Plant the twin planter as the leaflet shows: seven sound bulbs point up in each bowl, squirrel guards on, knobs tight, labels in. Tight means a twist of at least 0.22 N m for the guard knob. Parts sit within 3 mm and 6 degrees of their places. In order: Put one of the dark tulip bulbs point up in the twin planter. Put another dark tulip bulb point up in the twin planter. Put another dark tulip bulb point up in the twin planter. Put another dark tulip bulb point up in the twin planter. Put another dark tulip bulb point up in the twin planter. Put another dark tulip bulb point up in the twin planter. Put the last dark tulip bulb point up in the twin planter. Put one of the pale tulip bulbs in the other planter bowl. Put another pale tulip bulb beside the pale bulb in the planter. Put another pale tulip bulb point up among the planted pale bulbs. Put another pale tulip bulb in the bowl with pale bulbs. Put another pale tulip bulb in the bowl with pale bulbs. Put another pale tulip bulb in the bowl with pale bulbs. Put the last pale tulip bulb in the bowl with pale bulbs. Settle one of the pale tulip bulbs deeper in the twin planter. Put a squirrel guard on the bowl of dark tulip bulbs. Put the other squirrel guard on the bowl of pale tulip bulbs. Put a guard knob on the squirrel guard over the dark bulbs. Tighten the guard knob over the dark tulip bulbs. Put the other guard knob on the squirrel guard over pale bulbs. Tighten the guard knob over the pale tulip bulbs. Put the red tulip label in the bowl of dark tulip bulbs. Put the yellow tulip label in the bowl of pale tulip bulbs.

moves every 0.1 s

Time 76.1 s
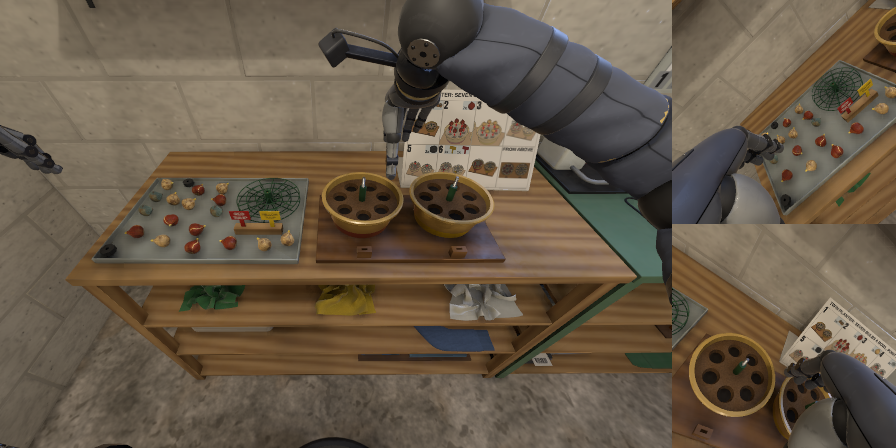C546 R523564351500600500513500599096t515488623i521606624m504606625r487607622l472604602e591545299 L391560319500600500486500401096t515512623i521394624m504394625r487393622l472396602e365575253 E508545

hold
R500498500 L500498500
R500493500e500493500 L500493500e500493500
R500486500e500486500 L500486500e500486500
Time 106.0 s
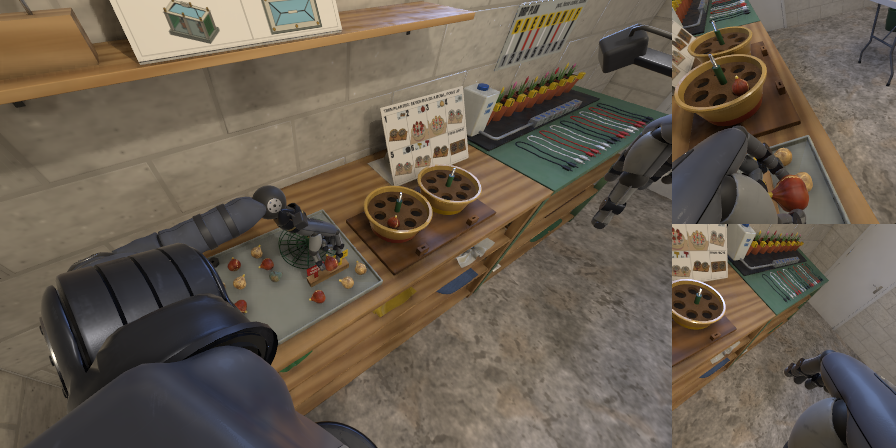C548 R591563315500600500568500573096t515488623i521606624m504606625r487607622l472604602e615544233 L499646349517591461419491442019t515478624i515432625m507456563r490458556l478459551e405602308 E543547

L543487535510494509500
L543489534510494509500
L545490535510494509500
L549490536511493510500
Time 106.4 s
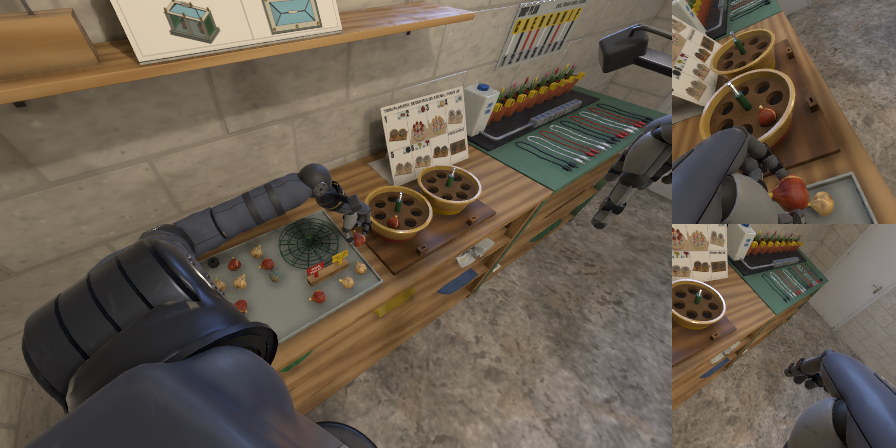C548 R591563315500600500568500573096t515488623i521606624m504606625r487607622l472604602e615544233 L517642365507597476426489434019t515477624i515432625m507456563r490458556l478459551e425605325 E543547

L551492537512493511500
L553493537514494512500t499488497r500499499
L554495536515495513500
L554498536516495513500
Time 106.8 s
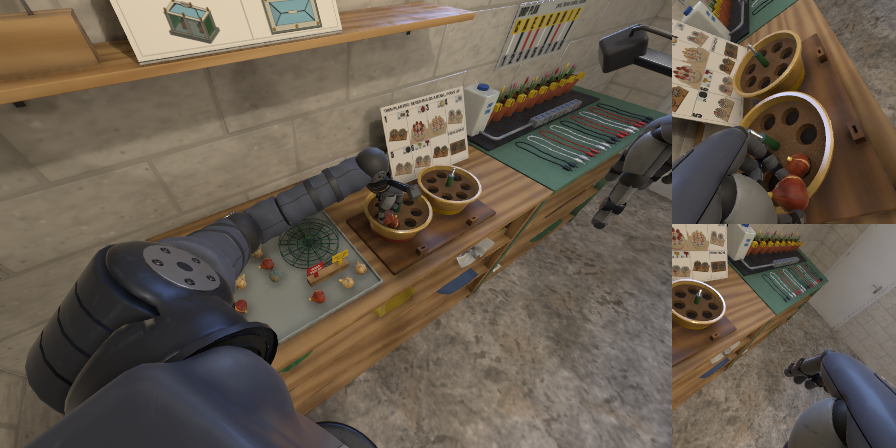C548 R591563315500600500568500573096t515488623i521606624m504606625r487607622l472604602e615544233 L539639382491599495434490425019t514477624i515432625m507456563r490457556l478459551e455606335 E543547

L553503535517495514500
L550509532518496514500
L544515527519497513500
L533520520517499512500
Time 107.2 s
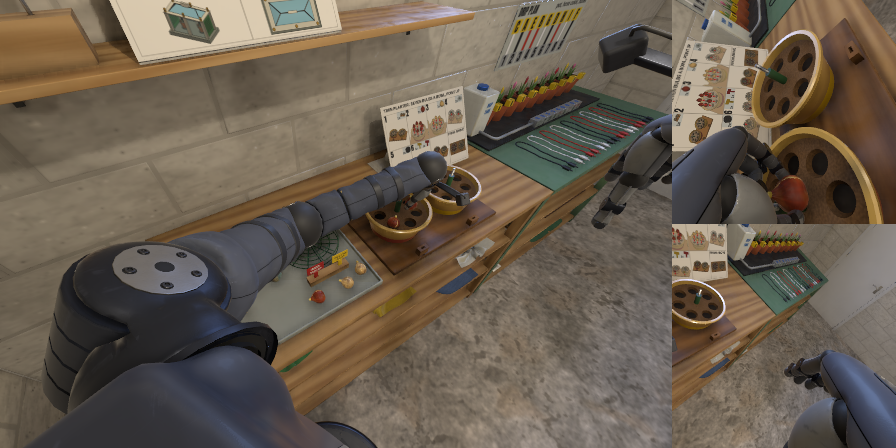C548 R591563315500600500568500573096t515488623i521606624m504606625r487607622l472604602e615544233 L558641397471594518441497419019t514477624i515432625m507456563r490457556l478459551e485601335 E543547

L522524512513499510500t502488498l500499500
L511521506508500506500
L504512501504500502500
hold
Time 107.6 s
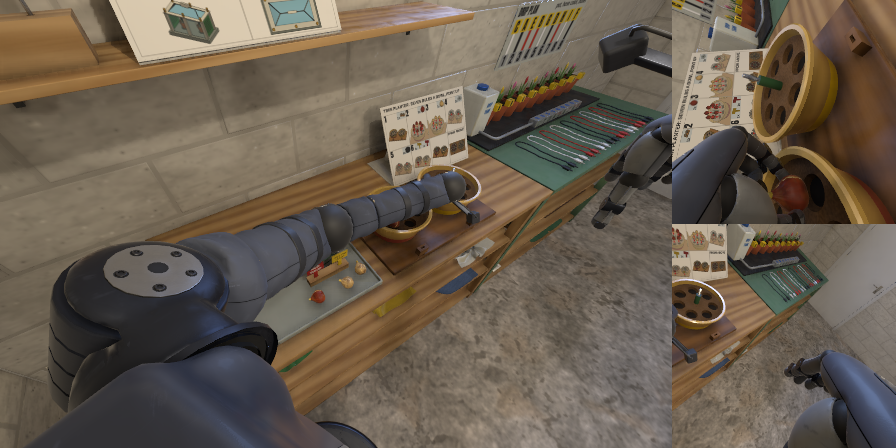C548 R591563315500600500568500573096t515488623i521606624m504606625r487607622l472604602e615544233 L564648401462588529442502419019t515477624i515432625m507456563r490457556l478458551e496599332 E543547

hold
L499501499500501500500
hold
hold
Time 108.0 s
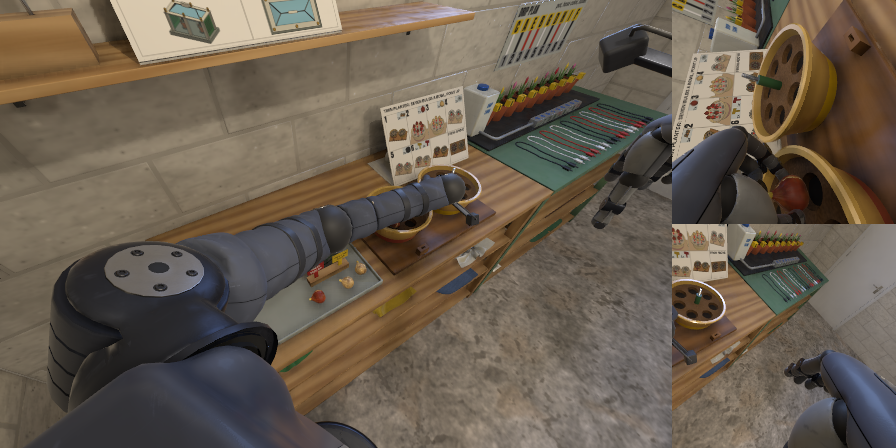C548 R591563315500600500568500573096t515488623i521606624m504606625r487607622l472604602e615544233 L564648401462588530441502419019t515477624i515432625m507456563r490457556l478458551e496599332 E543547

L502505499499500501500
L503509499498500502500
L503510499498500501500
L501509499
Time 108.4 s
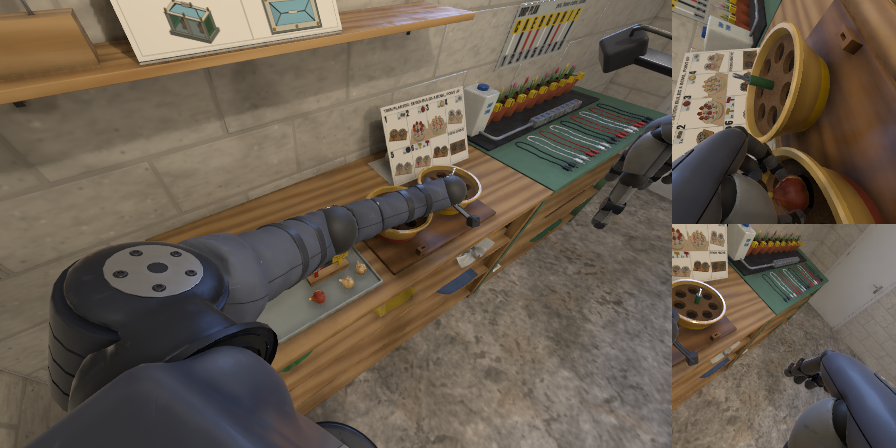C548 R591563315500600500568500573096t515488623i521606624m504606625r487607622l472604602e615544233 L565651401461588528441500419019t515477624i515432625m507456563r490457556l478458551e499599331 E543547

hold
hold
hold
hold
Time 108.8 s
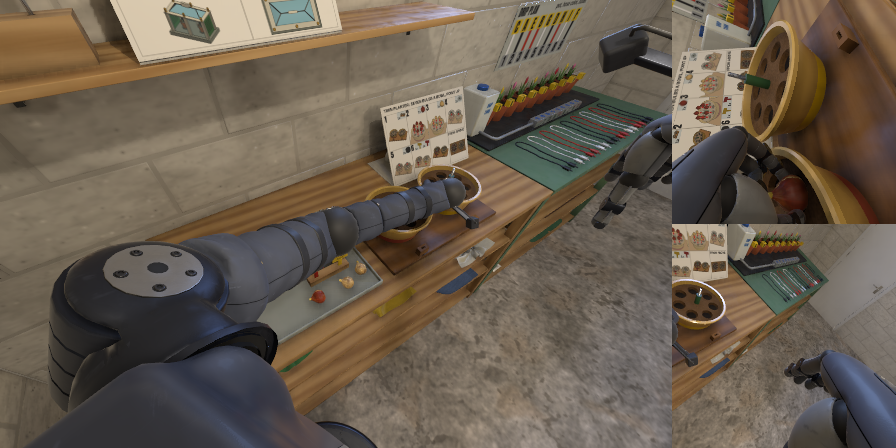C548 R591563315500600500568500573096t515488623i521606624m504606625r487607622l472604602e615544233 L565653401461588528441500419019t515477624i515432625m507456563r490457556l478458551e499599330 E543547

Lt501491498i502509498
Lt500497500i500503500
Lt500501500i500499500
Lt500502500i500498500
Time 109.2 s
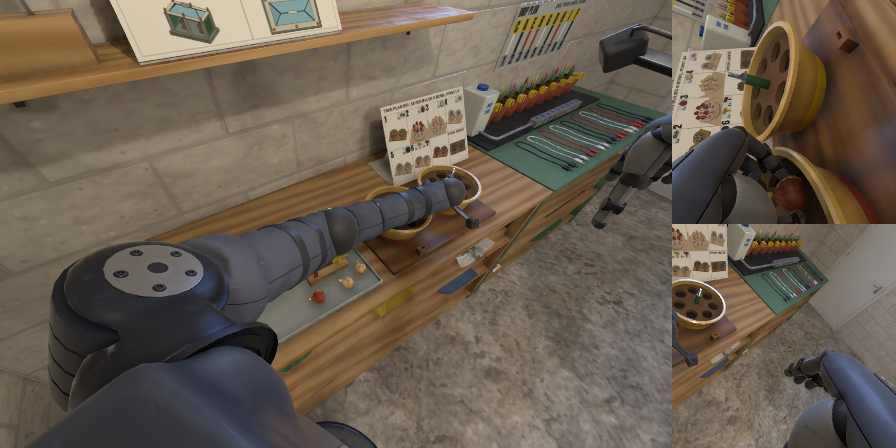C548 R591563315500600500568500573096t515488623i521606624m504606625r487607622l472604602e615544233 L565653401461588528441500419020t514478624i514431626m507456563r490457556l478458551e499599330 E543547

Lt500503500i500497500
hold
Lt500501500
hold
L500499500
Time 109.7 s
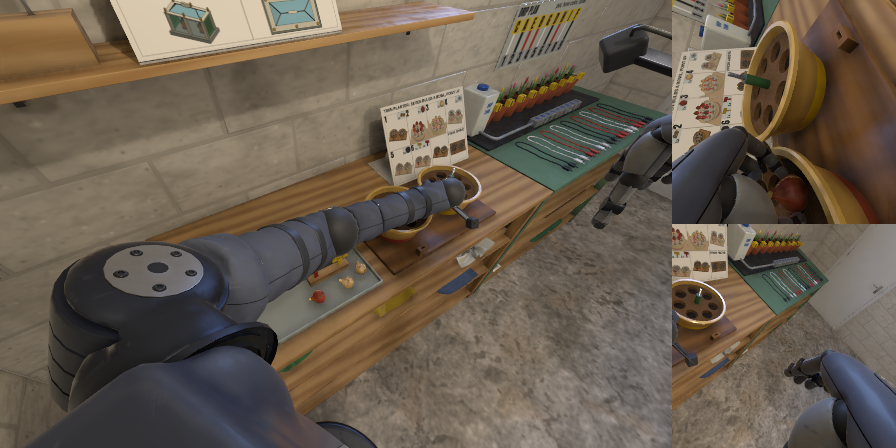C548 R591563315500600500568500573096t515488623i521606624m504606625r487607622l472604602e615544233 L565653401461588528441500419024t514481624i514428626m507456563r490457556l478458551e499599330 E543547

L500489500
L499478499500499500500i500498500m500500502r500501502l500501501
L494472494500496497500m500501506r500502504l501502503
L487473487501492493500t501499500m500500506r500501503l501502506
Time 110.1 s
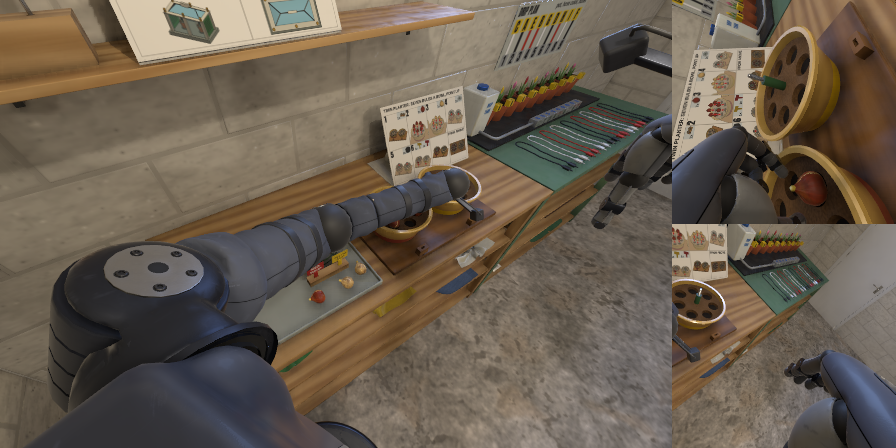C548 R591563315500600500568500573096t515488623i521606624m504606625r487607622l472604602e615544233 L564644399463589527444502417025t514481624i514427626m507456567r490458558l478460553e495599332 E543547

L479481477502488491500m500500506r500501506l501501503
L472490470502486490500m500500505l500500502
L466500463502484488500m499500504l500500502e459525495
L462505460502483487500r500500502
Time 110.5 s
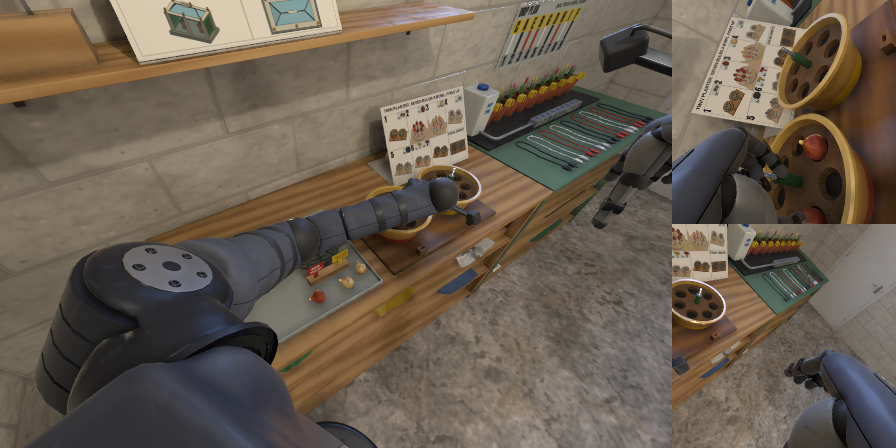C548 R591563315500600500568500573096t515488623i521606624m504606625r487607622l472604602e615544233 L552640385473594523464513408024t515480624i515426626m506456573r490459563l478460557e480608332 E543547

L459510457502483486500r500500502
L458513457502483485500m500500501l500500501
L456515457501483485500r500500502
L455516458501484484500r500501501l501500501e452520473
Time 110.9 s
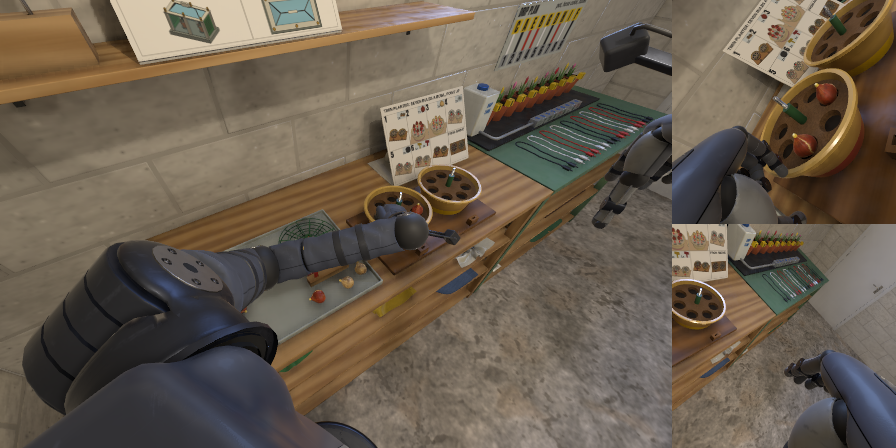C548 R591563315500600500568500573096t515488623i521606624m504606625r487607622l472604602e615544233 L534646367490597521491521403024t515480624i515426626m506456574r490459566l478460558e460619323 E543547

L454517459500484483500e449515471
L452518461499484483500e447511468
L451517463499485482500l500501501e443506465
L450517465499486481500e440499462
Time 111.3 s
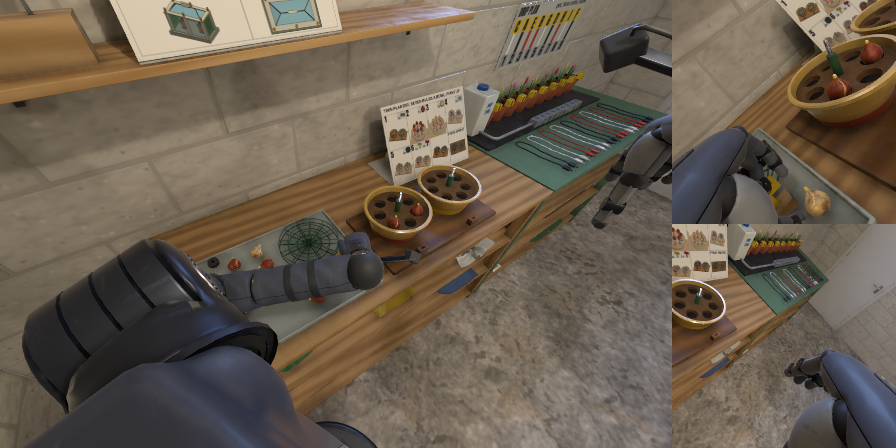C548 R591563315500600500568500573096t515488623i521606624m504606625r487607622l472604602e615544233 L515653351512597521518519403024t515480624i515426626m506456574r490460566l479461559e437624310 E543547

L449516467498486481500e438489462
L450515470498487481500e439480463
L453513474498488482500e444473466
L458513478498490484500
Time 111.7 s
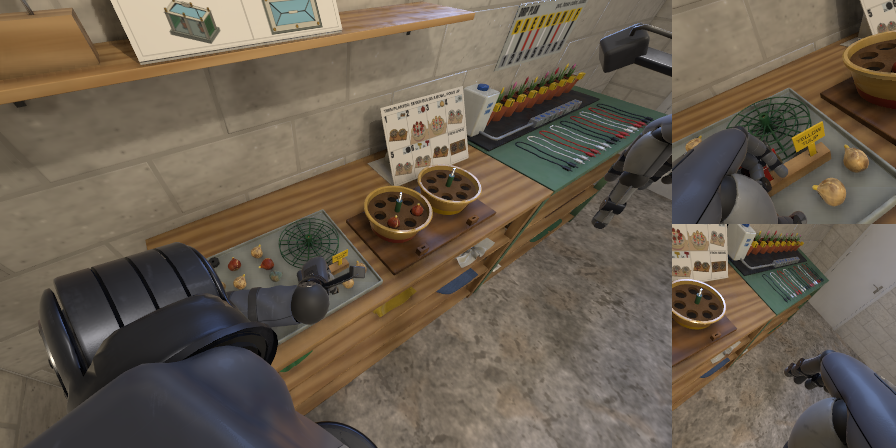C548 R591563315500600500568500573096t515488623i521606624m504606625r487607622l472604602e616544233 L495659339534591523539508408024t515480624i515426626m506456574r490460566l479461560e411617294 E543547

L468514484498491486500
L477514490498492488500
L488509495
L496504498500499498500
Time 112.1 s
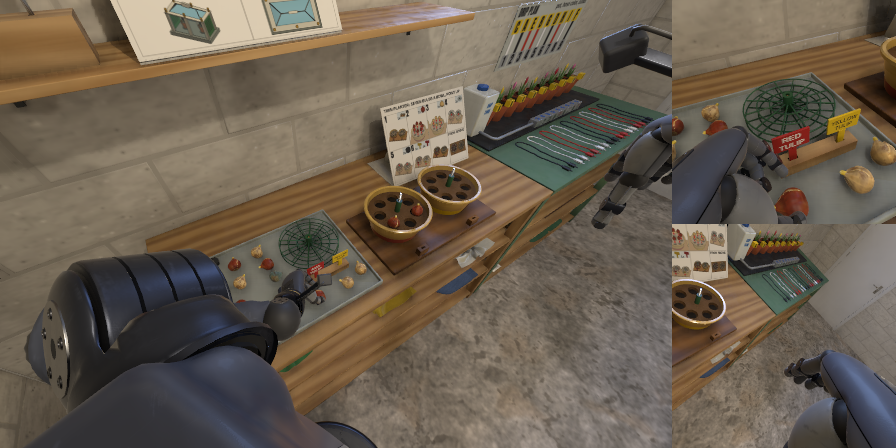C548 R591563315500600500568500573096t515488623i521606624m504606625r487607622l472604602e615544233 L487663335545586524547500412024t515480624i515426626m506456574r490460566l479461560e400608285 E543547

hold
hold
L500509501500501500500
L500519501500502500500e502502501
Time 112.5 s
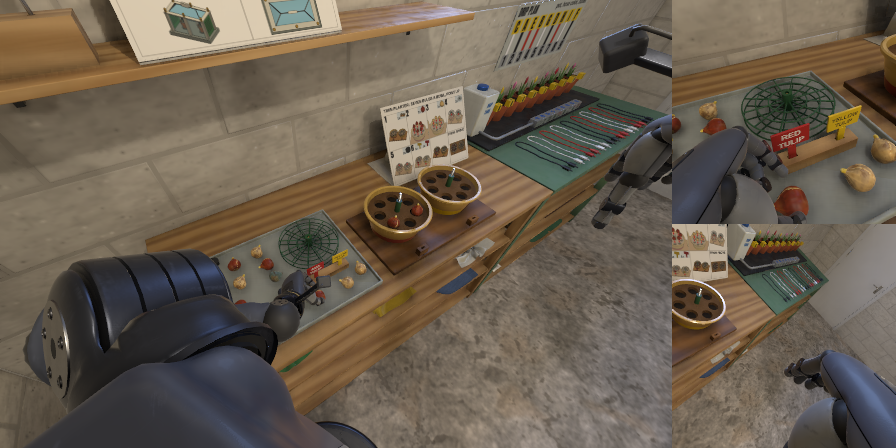C548 R591563315500600500568500573096t515488623i521606624m504606625r487607622l472604602e615544233 L487666335545586524547500412024t515480624i515426626m506456574r490460566l479461560e400609284 E543547

L500521501
L500518500
L500511500
hold
